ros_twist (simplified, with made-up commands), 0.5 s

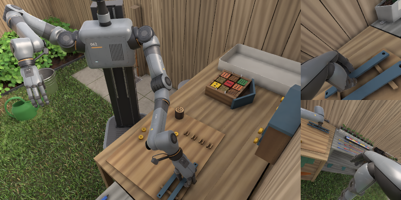R 452 -260 323, 0 1 -100, 94 34 0, 96, tips 17 -13 122, 29 106 123, 6 107 125, -18 107 121. L 755 347 32, 1 0 -100, -65 -76 0, 14, tips 17 -31 123, 25 -62 125, 6 -62 124, -13 -40 59. Base. Camera 1196 232 946, -73 -1 -68, 3 100 -5

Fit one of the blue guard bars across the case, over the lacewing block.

right_twist: {linear: {x: 0.000, y: 0.000, z: 0.000}, angular: {x: 0.00, y: 0.00, z: 0.00}}
right_gripper: {position: 0.096}
right_thumb: {thumb_x: 0.000, thumb_y: 0.000, thumb_z: 0.000}
right_index: {index_x: 0.000, index_y: 0.000, index_z: 0.000}
right_middle: {middle_x: 0.000, middle_y: 0.000, middle_z: 0.000}
right_ring: {ring_x: 0.000, ring_y: 0.000, ring_z: 0.000}
left_twist: {linear: {x: -0.025, y: 0.016, z: 0.153}, angular: {x: 0.00, y: 0.00, z: 0.00}}
left_gripper: {position: 0.000}
left_thumb: {thumb_x: 0.000, thumb_y: 0.000, thumb_z: 0.000}
left_index: {index_x: 0.000, index_y: 0.000, index_z: 0.000}
left_middle: {middle_x: 0.000, middle_y: 0.000, middle_z: 0.000}
left_ring: {ring_x: 0.000, ring_y: -0.002, ring_z: -0.003}
cmd_vel: {linear: {x: 0.000, y: 0.000}, angular: {z: 0.000}}
